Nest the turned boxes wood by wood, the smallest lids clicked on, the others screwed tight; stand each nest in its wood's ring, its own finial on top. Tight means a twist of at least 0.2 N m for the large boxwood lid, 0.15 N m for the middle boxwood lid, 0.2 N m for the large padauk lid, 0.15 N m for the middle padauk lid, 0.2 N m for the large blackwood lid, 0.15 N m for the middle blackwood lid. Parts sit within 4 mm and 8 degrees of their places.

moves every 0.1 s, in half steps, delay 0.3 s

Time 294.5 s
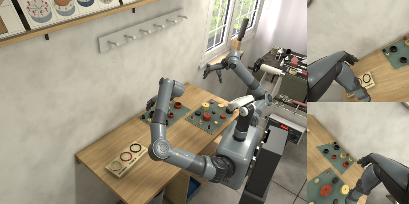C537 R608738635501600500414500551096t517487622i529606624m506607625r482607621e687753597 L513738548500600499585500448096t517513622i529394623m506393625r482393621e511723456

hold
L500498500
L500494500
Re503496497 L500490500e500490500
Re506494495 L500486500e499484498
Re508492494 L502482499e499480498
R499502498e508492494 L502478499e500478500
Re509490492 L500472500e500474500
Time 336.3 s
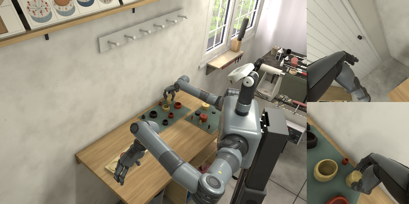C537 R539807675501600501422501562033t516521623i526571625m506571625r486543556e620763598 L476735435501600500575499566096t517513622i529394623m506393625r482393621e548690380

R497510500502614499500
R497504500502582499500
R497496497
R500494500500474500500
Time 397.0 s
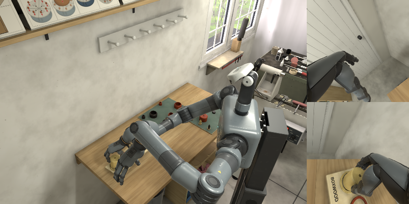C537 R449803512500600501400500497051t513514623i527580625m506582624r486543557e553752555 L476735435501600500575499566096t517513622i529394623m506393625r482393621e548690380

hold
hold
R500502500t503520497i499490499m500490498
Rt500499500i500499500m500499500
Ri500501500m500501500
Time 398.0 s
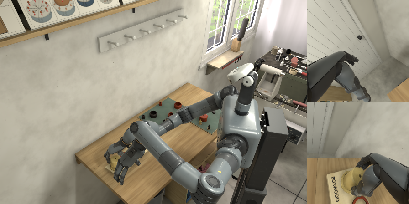C537 R449804512500600501400500497056t512510623i527582625m506584624r486543557e553752555 L476735435501600500575499566096t517513622i529394623m506393625r482393621e548690380

Rt503495500i500503500m500504500r500498507
Rt502500500m500499500r500499505
Rr500499504
hold
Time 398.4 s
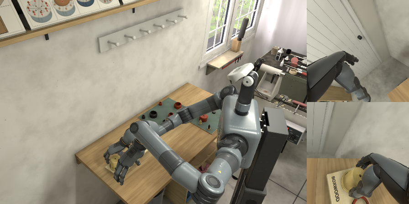C537 R449805512500600501400500497071t515503623i527589625m506591624r487541561e553752555 L476735435501600500575499566096t517513622i529394623m506393625r482393621e548690380

Rt501501500
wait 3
R503486503
R502460506500498500500
R511448532500488500500
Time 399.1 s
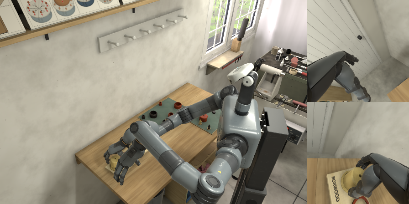C537 R449805512500600501400500497068t517504623i527589625m506589624r487540566e553752554 L476735435501600500575499566096t517513622i529394623m506393625r482393621e548690380

R528450575500472500500
R543466610500460500500e544500614
R552484620499454498500e555494615
R557496621499452498500e560488606
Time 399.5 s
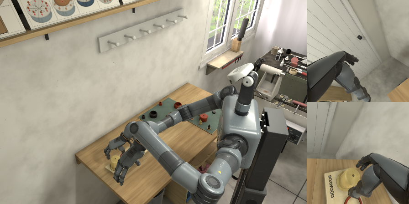C537 R451796517500600501400500490068t517504623i527589625m506589624r487540566e554752559 L476735435501600500575499566096t517513622i529394623m506393625r482393621e548690380

R562500617499452498500
R567502613499454498500
R571502610499454498500
R577500607499452498500
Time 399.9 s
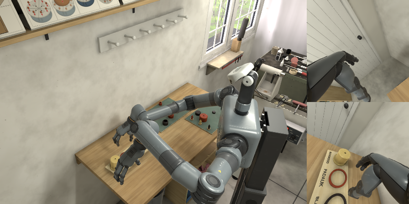C537 R464793546499600501411500453068t517504623i527589625m506589624r487540566e569750589 L476735436501600500575499566096t517513622i529394623m506393625r482393621e548690380

R583500605499452498500
R588502598499454498500
R593502592499454498500
R599502587500452497500
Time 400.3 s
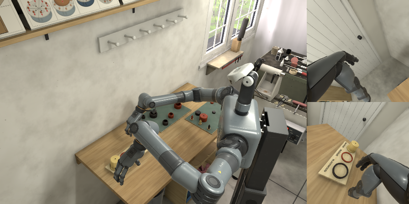C537 R481793569499600500433500426068t517504623i527589625m506589624r487540566e583745603 L476735435501600500575499566096t517513622i529394623m506393625r482393621e548690380

R605502582500452497500
R609502574499454498500
R614502567499454498500
R619502563500452497500
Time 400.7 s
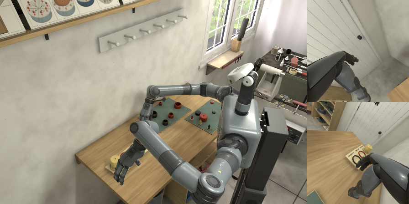C537 R502793588499600501463500407068t517504623i527589625m506589624r487540566e596741610 L476735435501600500575499566096t517513622i529394623m506393625r482393621e548690380

R621502556500452497500
R623502547500454497500e569454516
R627502538500454497500e570446513
R630502533500454497500e569438508
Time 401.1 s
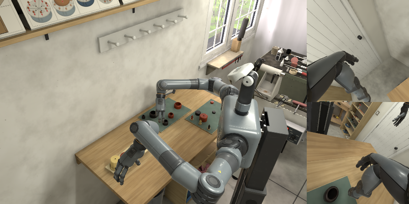C537 R524793600499600500494500400068t517504623i527589625m506589624r487540566e607736614 L476735435501600500575499566096t517513622i529394623m506393625r482393621e548690380

R631502527500454497500
R623502521499456498500
R609500514499462498500
R598500510500466497500e517386489
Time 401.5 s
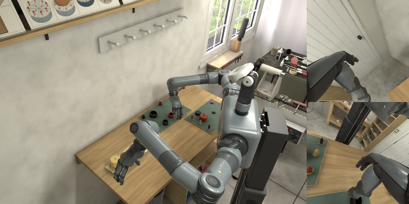C537 R556793609499600501533501406068t517504623i527589625m506589624r487540566e626720617 L476735435501600500575499566096t517513622i529394623m506393625r482393621e548690380

R593508504500468497500e471350480
R587516499499468498500e440356471
R584520499500468500500e445398470
R565528501502472499500e479464486
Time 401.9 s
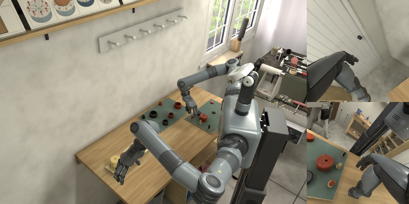C537 R578794612500600501557501418068t517504623i527589625m506589624r487540566e629694614 L476735436501600500575499566096t517513622i529394623m506393625r482393621e548690380

R541540500502476499500
R523536499500484500500
R507518502
R500506500
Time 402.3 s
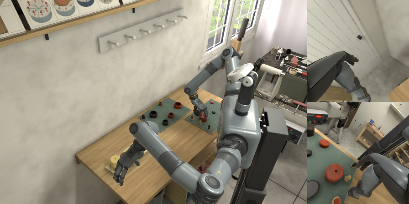C537 R591799611500600501572501431068t517504623i527589625m506589624r487540566e622682611 L476736435501600500575499566096t517513622i529394623m506393625r482393621e548690380

hold
hold
hold
R500508500t500503500m500498500
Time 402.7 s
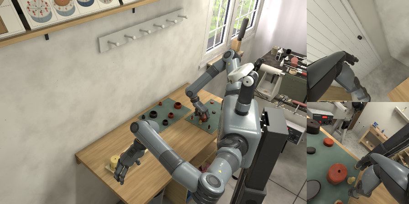C537 R593803612500600501576501435068t517504623i527589625m506589624r487540566e625687613 L476735436501600500575499566096t517513622i529394623m506393625r482393621e548690380

R500514500499500498500t500509500i499494500m500493500
R500520500t500514500i499489500m500488500
R500526500t500513500i499489500m500488500e536558509
R500526500t500510500i499489500m500488500e533556506
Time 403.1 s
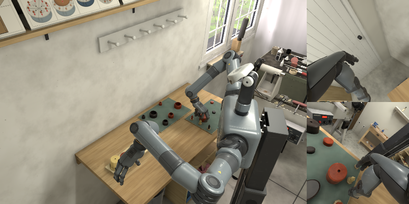C537 R593804611500600501576500435063t517507623i527587625m506587624r487540566e627691614 L476735435501600500575499566096t517513622i529394623m506393625r482393621e548690380

R500522500t500505500m500496500e528546503
R499518498t500506499i500495499m500496499r500500499e517534502
R499516498t500499500i500497500m500498500r500501500
R499512498t500502500i500497500m500496500r500500501
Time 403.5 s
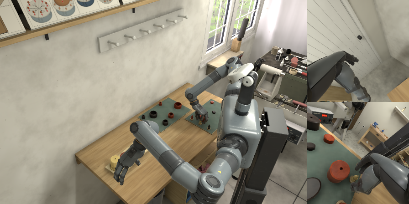C537 R593809611501600501576500435037t517520623i526574625m506573625r487540566e633700615 L476735435501600500575499566096t517513622i529394623m506393625r482393621e548690380

R500506500t500503500i500498500m500498500r500500501
R500502500t501519496i499491498m500492498r500500498
Rt500501500i500499500m500499500r500501500
Rt501507499i500495499m500495499r500500499
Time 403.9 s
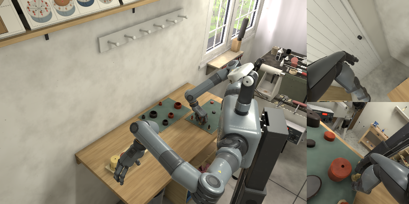C537 R593812611501600501576500435029t517524623i526569625m506569624r487540567e636707615 L476735435501600500575499566096t517513622i529394623m506393625r482393621e548690380

Rt499492502i500504501m500503501r500500501
Rt499497502i500499501m500499501
R501500502t499500501i500497501m500497501
Rt500504500
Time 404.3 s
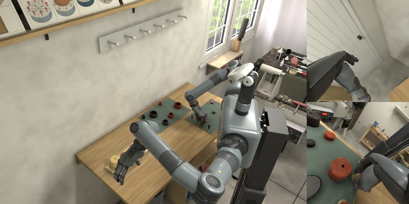C537 R593812611501600501576500435017t517532622i525565624m506565623r487541566e636707615 L476735435501600500575499566096t517513622i529394623m506393625r482393621e548690380

R503500500t500506500i499494500m500495500
Ri499494500m500495500
R500500500t500504500i499493500m500495500
Ri499493499m500495500
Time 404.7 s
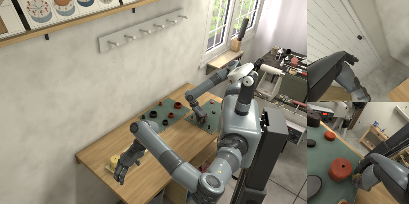C537 R593813611501600501576500435015t517531623i525563625m506563625r487540566e636707615 L476735435501600500575499566096t517513622i529394623m506393625r482393621e548690380

Rt501504499i500497499m500499499
Rt501510497i500496498m500497498r500500498
Rt502516495i499493497m500494497r500500497
Rt502516495m500493497
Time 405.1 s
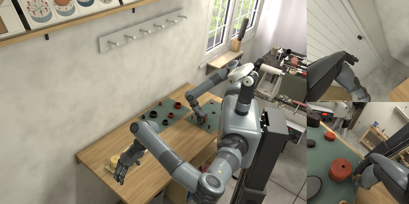C537 R593812611501600501576500435008t516533624i524557625m506559625r487540566e636706615 L476735435501600500575499566096t517513622i529394623m506393625r482393621e548690380

Ri499491497m500492497r500500497
Rm500492496r500500497
R500496500r500500497
R501474502r500500497
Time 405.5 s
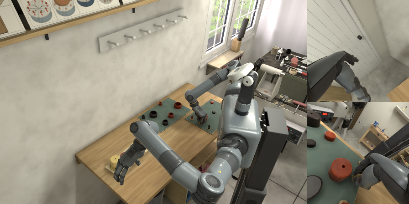C537 R593813612501600501576500435006t517535623i524557625m506559625r487541563e636707615 L476735435501600500575499566096t517513622i529394623m506393625r482393621e548690380

R501450502500502500500
R496436498500512500500r500501497e421370479
R489428496499522498500e415372466
R480424501500528500500e444402460
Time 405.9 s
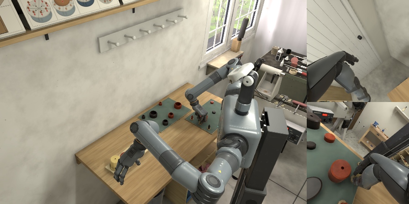C537 R593809612500600501575500434006t517535623i524556625m506559624r487541560e634703615 L476735436501600500575499566096t517513622i529394623m506393625r482393621e548690380

R443440497498534501500t501515495r500501499e487470485
R407460496497540500500e522540518
R415480497497534500500e541576534
R439492501500526500500e555594533
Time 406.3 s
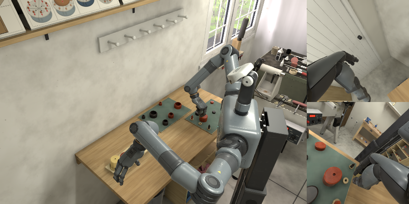C537 R589793611500600502563501422006t517535623i524556625m506559624r487542557e619677608 L476735435501600500575499566096t517513622i529394623m506393625r482393621e548690380

R449500495500520500500e546600527
R450500489500516500500e521586519
R447500489500516500500e506578513
R427500487500526500500e493588511
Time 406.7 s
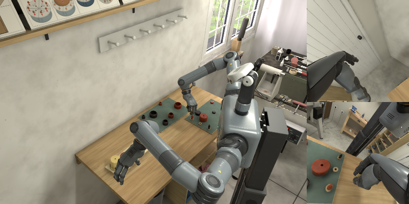C537 R572790610501600501543500410006t516535623i524556625m506559624r486542557e627690614 L476735436501600500575499566096t517513622i529394623m506393625r482393621e548690380

R397500478500538500500
R381500471500544500500
R377500466501546502500
R379498459501546502500
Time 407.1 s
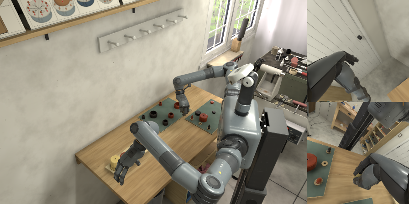C537 R558790607501600501526500404006t516535623i524556625m506559624r486542557e629710617 L476735435501600500575499566096t517513622i529394623m506393625r482393621e548690380

R383498451500546503500
R386498446500546503500
R388498442501546502500e440528487
R393498438501546502500
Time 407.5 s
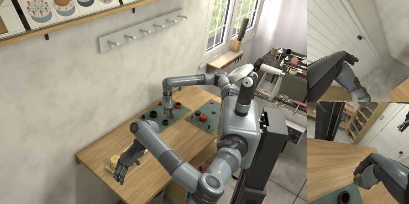C537 R531790599502600500492501400006t516535623i524556625m506559624r486542557e616727617 L476735435501600500575499566096t517513622i529394623m506393625r482393621e548691380

R396500433501546504500
R400500424501546504500
R403498419501546502500
R408498415501548502500
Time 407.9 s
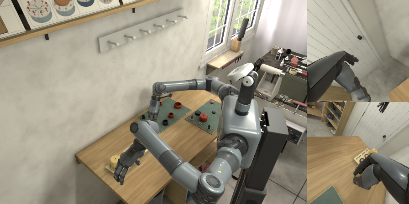C537 R504790584502600500454501411006t516535623i524556625m506559624r486542557e599737613 L476735435501600500575499566096t517513622i529394623m506393625r482393621e548690380

R412500412501548504500
R419500406501546504500
R423500403501546502500
R426500400501546502500
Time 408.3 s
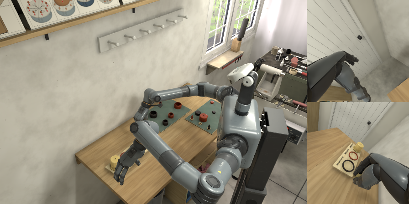C537 R485789567502600500429502429006t516535623i524556625m506559624r486542557e587741608 L476735435501600500575499566096t517513622i529394623m506393625r482393621e548690380

R431500396500546503500t503515495i499493497m500492497
R436500393501548504500
R440502392503548503500
R446502389501546502500
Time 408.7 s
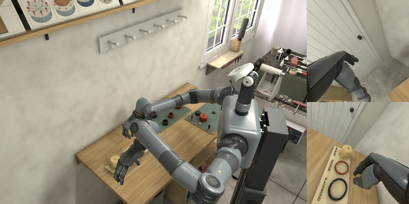C537 R468789545502600500410502457006t516535623i524556625m506559624r486542557e572746595 L476735435501600500575499566096t517513622i529394623m506393625r482393621e548690380

R450502388501544502500
R461504405501538502500e452484400
R474506431501528502500e465476428
R485506463501518502500
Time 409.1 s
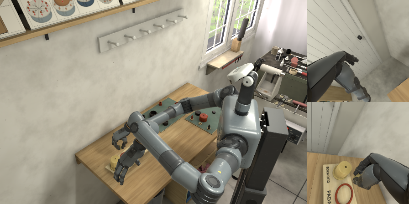C537 R455789521501600500400501491006t517535623i524556625m506559625r486542557e557749574 L476735435501600500575499566096t517513622i529394623m506393625r482393621e548690380

R494504487
R499502498
hold
hold
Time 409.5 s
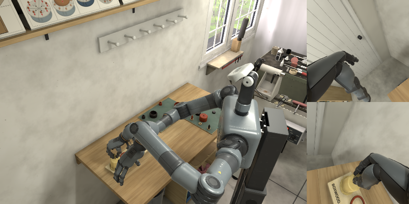C537 R450790507501600501401501510006t517535623i524556625m506559625r486542557e549745555 L476735435501600500575499566096t517513622i529394623m506393625r482393621e548690380

hold
R500500518500502500500
R498500535
R498500530500502500500
